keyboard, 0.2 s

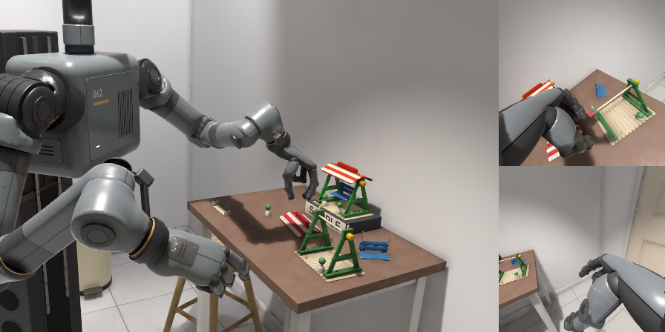R -36 386 665, 21 77 61, 95 -1 -32, 50, tips 17 1 124, 28 92 125, 6 44 75, -13 40 67. L 152 421 1154, 0 99 -14, -94 -5 -35, 30, tips 17 -24 123, 26 -70 125, 6 -70 125, -13 -40 67. Base. Camera 579, 1 29 96, 100 -5 0

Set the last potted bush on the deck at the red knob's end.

L> a9 f12 w31 i5 e5 j2 x1
